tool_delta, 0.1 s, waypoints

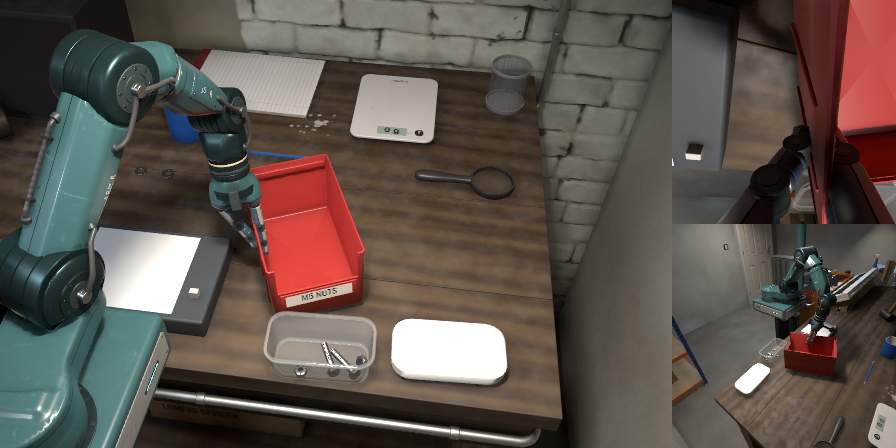R -149 808 732, 11 96 -24, 98 -6 17, 0, tips 0 13 123, 10 23 133, -10 25 133. Camera 897, -1 72 69, 100 1 0

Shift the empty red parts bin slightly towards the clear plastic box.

R501499504499500500500t500535468i500463490m500458488
